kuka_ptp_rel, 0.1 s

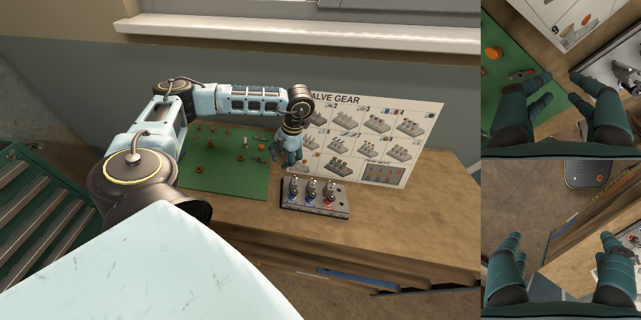R joints -5 135 22 118 -44 80 125, 376 -263 305, 0 0 -100, 0 100 0, 112, tips 19 -66 131, 19 66 131, -19 66 131, -19 -66 131. L joints 75 61 -78 106 -97 90 -45, 462 271 99, 0 0 -100, 1 -100 0, 23, tips 19 20 131, 19 -20 131, -19 -20 131, -19 20 131. Torso joints 690. Base. Head 51 50. Camera 101 60 565, 40 50 -77, 78 -63 0

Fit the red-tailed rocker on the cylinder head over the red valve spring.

L: PTP_REL {A1 -0.57, A2 1.67, A3 -0.49, A4 -0.56, A5 0.01, A6 -1.23, A7 -12.66}
L: GRIP(23.2)
